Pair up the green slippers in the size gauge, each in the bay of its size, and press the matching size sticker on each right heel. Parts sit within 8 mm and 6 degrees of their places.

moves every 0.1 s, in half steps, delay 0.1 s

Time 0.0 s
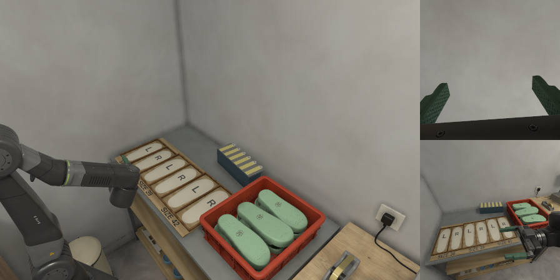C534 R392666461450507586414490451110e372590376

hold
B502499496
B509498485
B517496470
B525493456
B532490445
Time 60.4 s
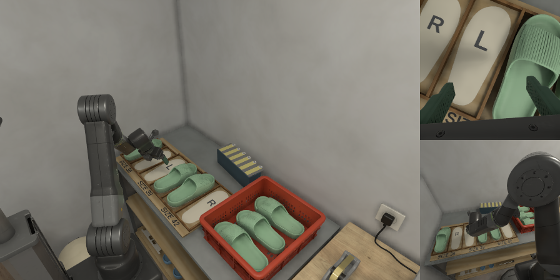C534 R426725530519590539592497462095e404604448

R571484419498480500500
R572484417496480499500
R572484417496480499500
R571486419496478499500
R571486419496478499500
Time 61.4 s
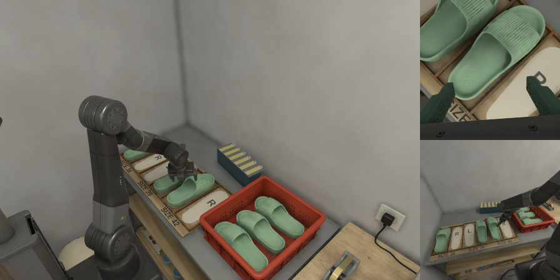C534 R464719486503592539600497500095e420594420

R573498419496478499504
R574502417496478499500
R574502417496480501500
R574504417496480501500
R574506417496478499503
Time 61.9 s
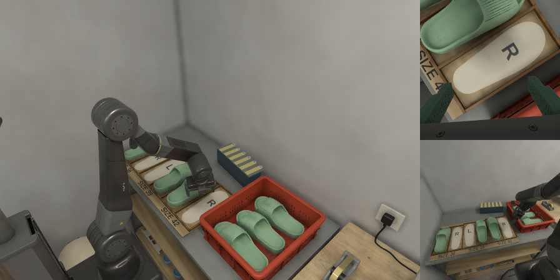C534 R484718463495593537598498520099e430594415

R574506417496478499500
R572506417496478499500
R572506417496478499500
R572506417496480501503
R574506417496480501500
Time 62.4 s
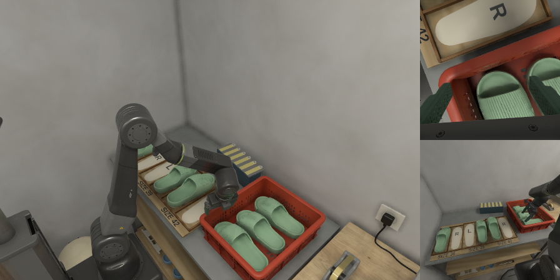C534 R503720441487593533592498540102e446599412

R572506417498478500500
R572508417496478499500
R567516420494480497503
R555536435491484495500
R539556453487488492500
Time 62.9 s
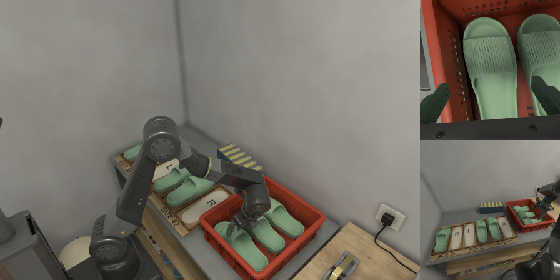C534 R523722419481594527582500557108e463607406

R521572477485494488500
R507576491485498488500
R498562500487500488500
R496544501491500491500
R496522499495500495500
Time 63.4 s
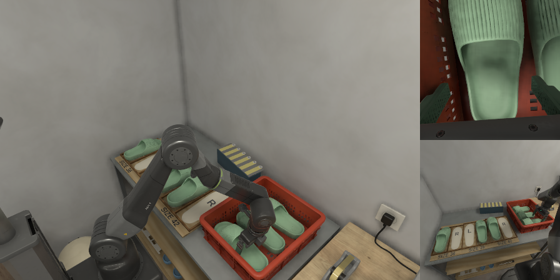C534 R529740412487598515579501561108e473614408

hold
hold
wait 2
R498498502
R496498503
hold
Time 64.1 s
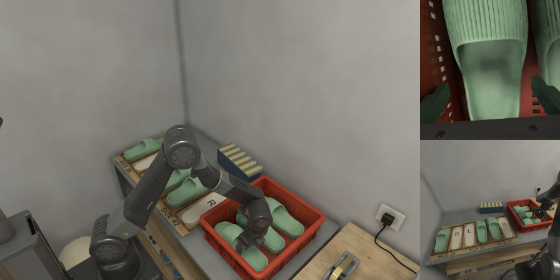C534 R528743412489599513579501561108e474615409

R496498501
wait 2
R498514502
R499532504500498498500
R499538504
R500532502
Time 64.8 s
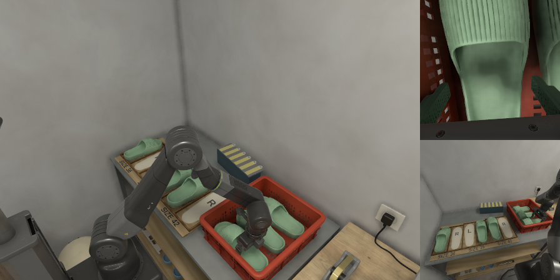C534 R528746412490599513579500562108e476617410

R498526500
R498522500
R498512500
hold
R496498499
